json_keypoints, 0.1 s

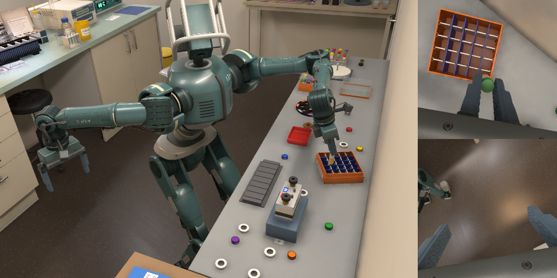R 57 -590 192, 0 0 -100, 0 -100 0, 110. L 540 134 140, 22 23 -95, 71 -70 0, 17. Base. Camera 1036 -901 915, -61 57 -55, 70 71 -5
{"right": {"points": [57.3, -589.6, 311.8, 57.3, -524.6, 191.7, 57.3, -654.6, 191.8]}, "left": {"points": [513.2, 106.1, 253.9, 553.2, 120.6, 140.2, 526.9, 146.6, 140.3]}, "base": [0.0, 0.0, 0.000]}

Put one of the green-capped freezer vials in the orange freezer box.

{"right": {"points": [57.3, -589.4, 311.8, 57.3, -524.5, 191.8, 57.3, -654.5, 191.9]}, "left": {"points": [513.2, 105.3, 247.0, 551.5, 121.4, 133.3, 528.6, 144.0, 133.3]}, "base": [0.0, 0.1, 0.000]}
